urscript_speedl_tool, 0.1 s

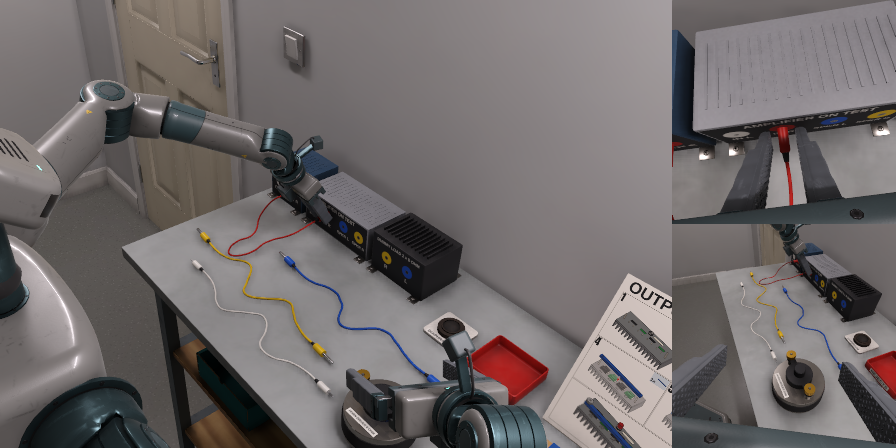R 113 683 614, -26 54 80, 96 10 24, 128. L -4 910 1315, 39 86 33, 64 0 -76, 27. Base. Camera 974, 2 58 81, 100 -3 0

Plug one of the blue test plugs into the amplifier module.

speedl(in_tool([0.000, 0.000, 0.000, 0.00, 0.00, 0.00]), a=5) # right
rq_move(0) # right
speedl(in_tool([0.002, 0.010, -0.116, 0.06, 0.03, -0.12]), a=5) # left
rq_move(201) # left
set_base([0.000, 0.000, 0.00])
